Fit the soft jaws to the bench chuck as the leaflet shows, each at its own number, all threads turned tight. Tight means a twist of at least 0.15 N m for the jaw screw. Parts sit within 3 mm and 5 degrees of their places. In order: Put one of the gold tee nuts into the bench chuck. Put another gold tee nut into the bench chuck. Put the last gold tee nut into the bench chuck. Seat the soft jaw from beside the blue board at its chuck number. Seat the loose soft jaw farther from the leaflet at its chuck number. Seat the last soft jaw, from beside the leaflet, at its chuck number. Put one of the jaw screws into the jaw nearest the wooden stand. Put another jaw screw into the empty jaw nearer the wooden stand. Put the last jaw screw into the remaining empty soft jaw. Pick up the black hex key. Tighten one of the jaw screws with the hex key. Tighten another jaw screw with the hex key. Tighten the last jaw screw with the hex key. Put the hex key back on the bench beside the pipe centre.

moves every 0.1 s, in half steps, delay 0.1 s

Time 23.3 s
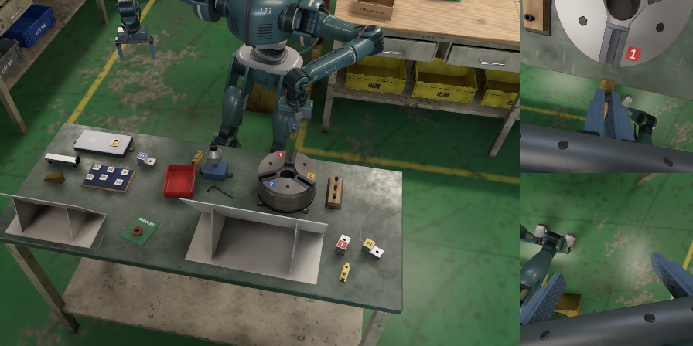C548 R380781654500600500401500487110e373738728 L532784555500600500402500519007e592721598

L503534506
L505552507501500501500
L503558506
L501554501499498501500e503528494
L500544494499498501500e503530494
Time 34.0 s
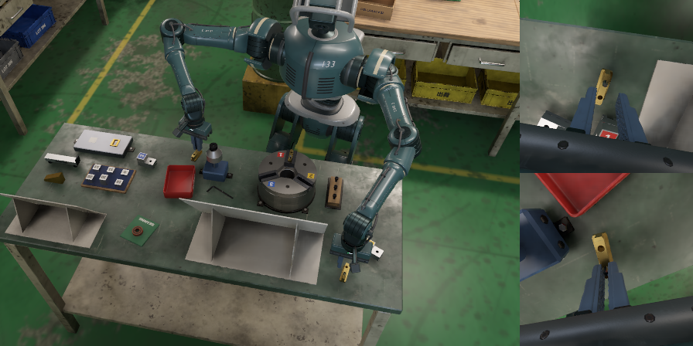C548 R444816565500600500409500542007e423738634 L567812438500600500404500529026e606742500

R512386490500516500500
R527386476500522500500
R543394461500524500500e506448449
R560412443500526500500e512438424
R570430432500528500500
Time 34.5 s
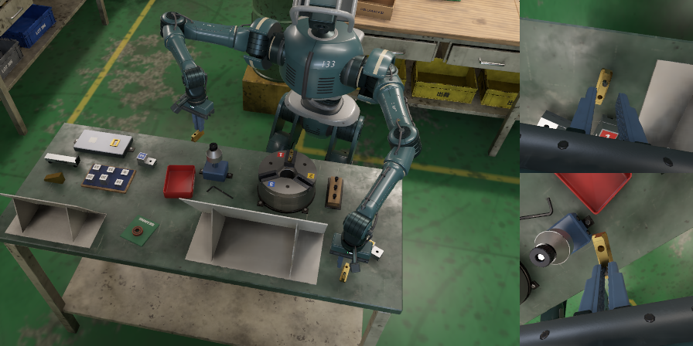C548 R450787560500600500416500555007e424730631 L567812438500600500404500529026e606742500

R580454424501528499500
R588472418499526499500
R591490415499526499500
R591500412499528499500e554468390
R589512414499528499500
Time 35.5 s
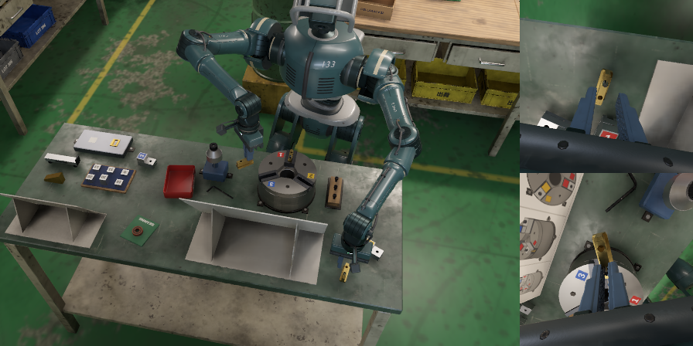C548 R495782518500600501456499590007e449715577 L568812438500600500404500529026e606742500

R508518488499516499500
hold
hold
hold
hold
R496514502
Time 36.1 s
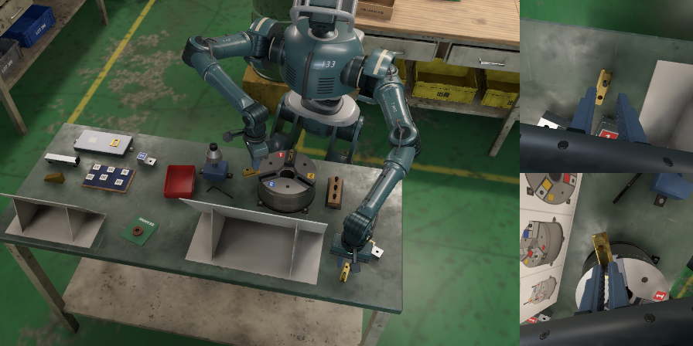C548 R498786514500600500467500594007e452717573 L567812438500600500404500529026e606742500

R492530503
R487548505
R487554505
R496552504500502500500
R504540504
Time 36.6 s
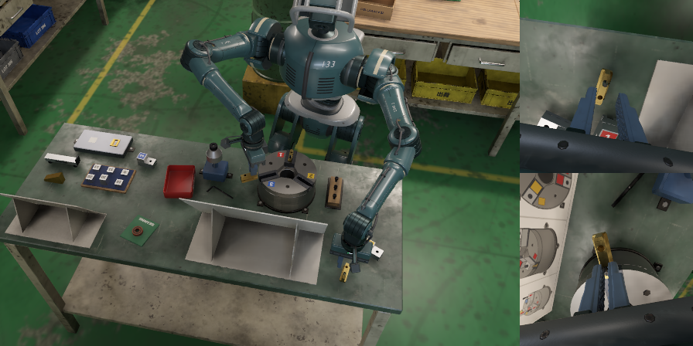C548 R496795515500600500467500594007e450721573 L567812438500600500404500529026e606742500

R512524505
R516508506
R517500505
R514498505
R509498502
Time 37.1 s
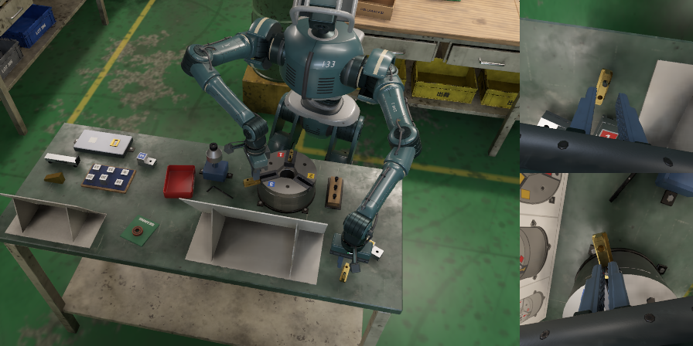C548 R499801517500600500468500595007e451724571 L567812438500600500404500529026e606742500

hold
hold
R519498506e511492494
R539500514e521486489
R553500519e526490483
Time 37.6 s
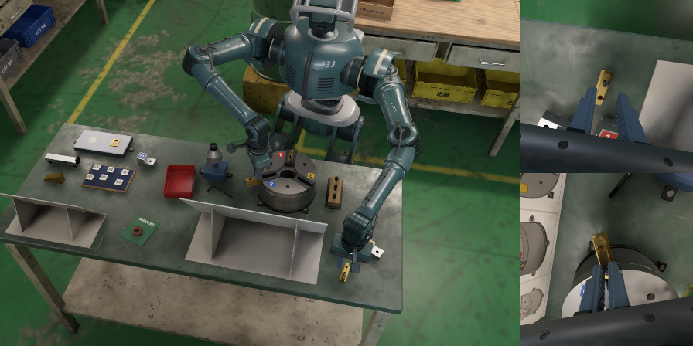C548 R501801517500600500468500595007e452723571 L567812438500600500404500529026e606742500

R553500519
R540500515
R524500509
hold
hold
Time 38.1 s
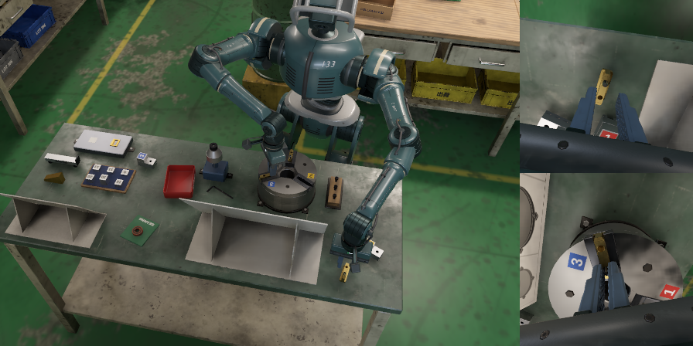C548 R512801521500600500468500595007e458721567 L567812438500600500404500529026e606742500

hold
R503500500500500500511
hold
hold
hold
hold
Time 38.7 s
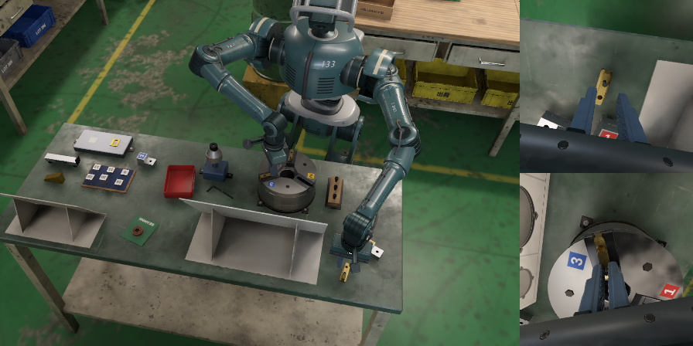C548 R512801521499600500468500595007e458721567 L567812438500600500404500529026e606742500

hold
hold
hold
hold
R500488500 L503522497500508500500
R499474501 L504544493500514500500
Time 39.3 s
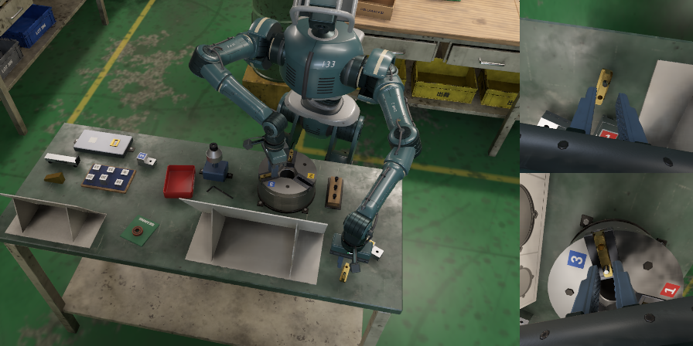C548 R513801521500600500468500595018e458721567 L568812438500600500404500529026e606742500

R500460500 L503548494500510500500
R497454500500494500534 L500534497500504500474
R480456507500466500500 L499518501
R457464515500434500500
R423470525501420501500
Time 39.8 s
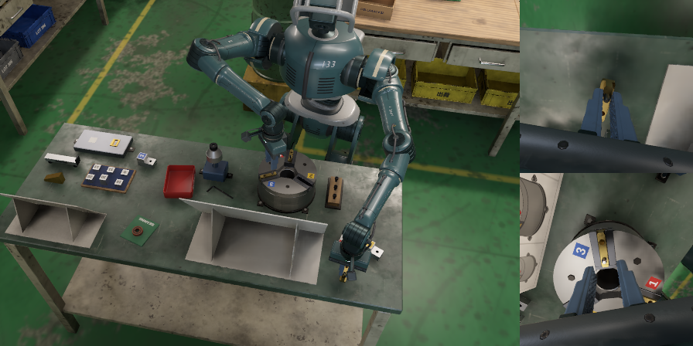C548 R510791522500600500452500588032e456717570 L568821437500600500407500536008e603748500

R394474533501418501500
R380478540500426500500 L500500500
R376484541500434500500
R374488540500438503500e438514592
R377494540500442503500e449518589
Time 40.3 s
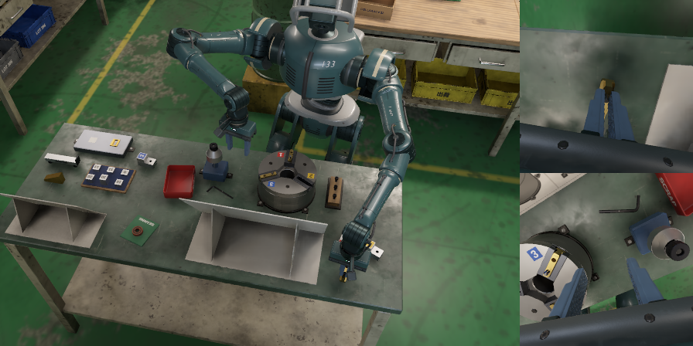C548 R481784532500600500408501539052e437720589 L568821437500600500407500536007e603748500

R377498540501446501500e457522586
R374500540501448501500e464526584
R373504539501448501500e471524582
R376508538501448501500
R374512540500446503500
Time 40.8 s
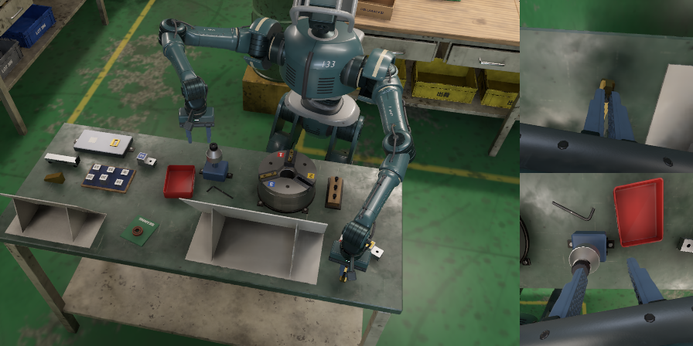C548 R448784542500600500400500490052e426726613 L568821437500600500407500535007e603748500

R377518540500444503500
R379524538501442501500
R380530537500442500500
R384542538500436500500
R390554535500432503500e498516517
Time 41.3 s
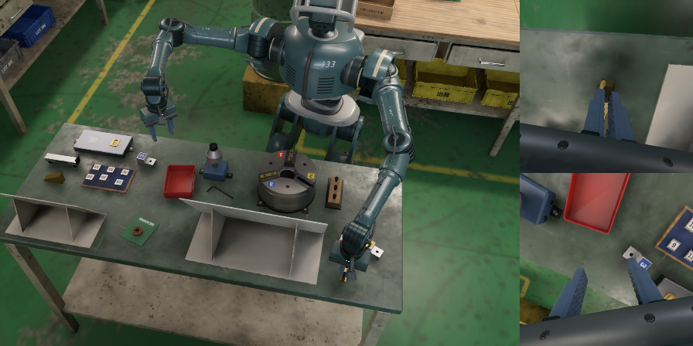C548 R415791553501600500418500442052e423734627 L568821437500600500407500535007e603748500

R408572527500426503500
R427582520500426503500
R458572513501442501500
R482550505500460500500
R497524500499480501500
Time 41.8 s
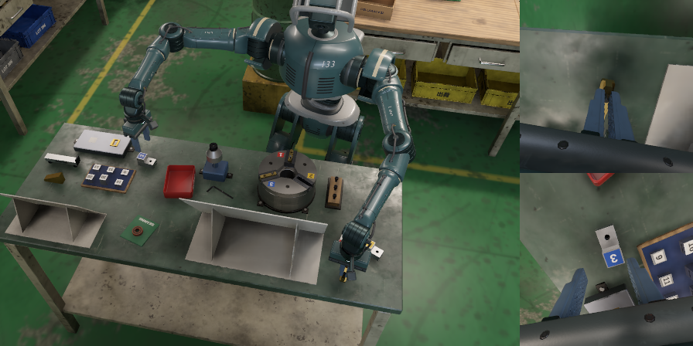C548 R396809559500600500464500407052e422739629 L568821437500600500407500535007e603748500

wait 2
R500500500500500500500
hold
L500498500
L500478500
L501452499e511468499
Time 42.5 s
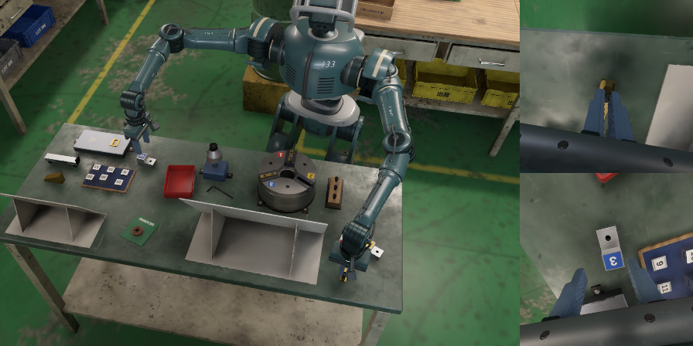C548 R396811559500600500470500405052e422740629 L568821437500600500407500536007e603748500

L501420499e511448502
L499394499
L499382499
L500380500
L501388499
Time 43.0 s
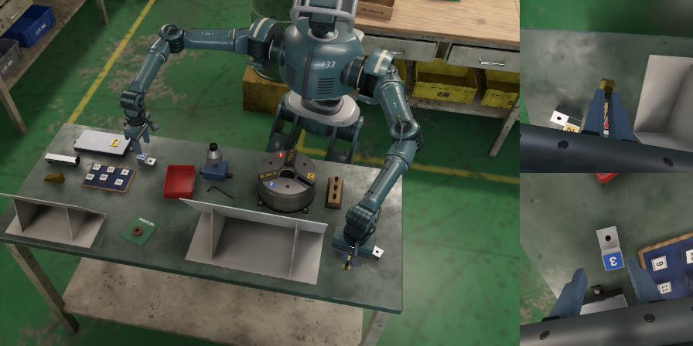C548 R396811559500600500470500405052e422741628 L568799437500600500406500535007e606736500

L500398503499506499500
L492426520500536500500e510458509
L488452543500568500500e533462511
L482476573500580500500e559474513
L475488596500580500500e569482517
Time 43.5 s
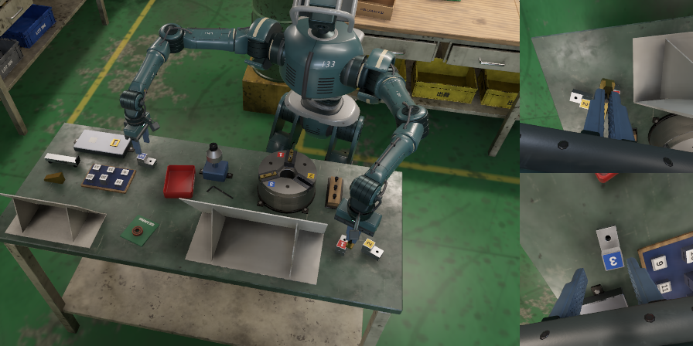C548 R396811559500600500470500405052e422740629 L567776441500600500418500558007e609724503

L471496609501574501500e559486516
L469502618501570501500e549490515
L468510622501568501500e537494512
L468516625501566501500e524496509
L468520622503568500500
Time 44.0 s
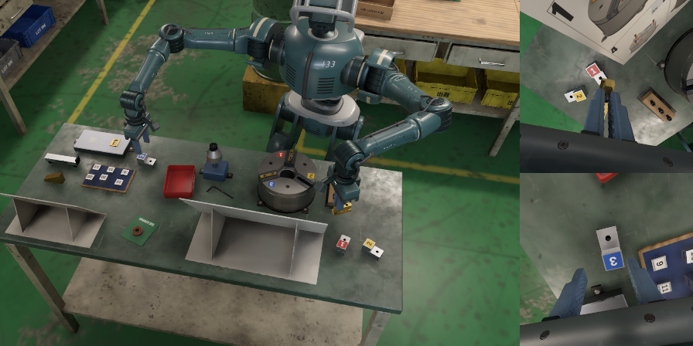C548 R396811559500600500470500405052e422740628 L559776470500600499474501597007e624721507

L468522622501572499500
L470528613501578501500
L472534602501584501500e487508494
L479532570503574500500e483506492
L489524536503556500500e487508494
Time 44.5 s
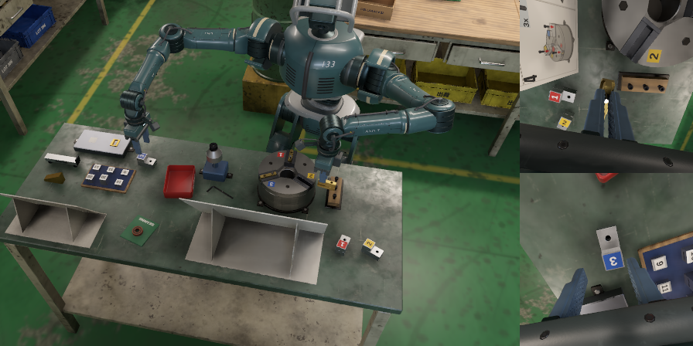C548 R396811559500600500470500405052e422740628 L551783500500600499542501591007e625722507

L496514513501532501500
L499506504500512500500
L500500500500502500500
R500500500
hold
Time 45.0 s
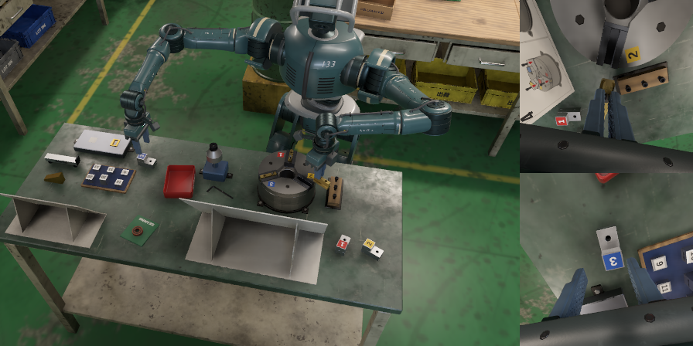C548 R396811559500600500470500405052e422740628 L549786505500600500565500576007e623723506

L500502500
L500520497
L501542493
L500558492
L497562497
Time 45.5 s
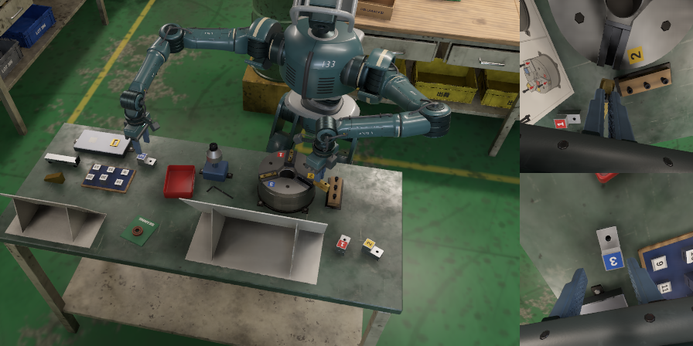C548 R396811559500600500470500405052e422740628 L549791504500600500565500576007e623725505

L490542505
L488516510
L486502512
L488500510
L493498507
